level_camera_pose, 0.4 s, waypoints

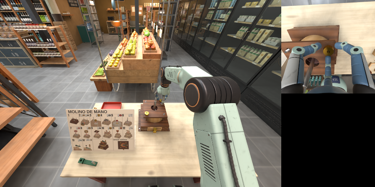R 168 541 532, 0 100 1, 84 0 -54, 42, tips 0 -29 146, 26 14 146, -25 14 146. Base. Head 0 41. Camera 717, 0 66 75, 100 0 0
R542635383500600501584500446042t500500500i500500500m500500500 B500500500 E500500

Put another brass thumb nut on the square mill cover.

R542634383500600501584500446043t500498500i501501500m498501500
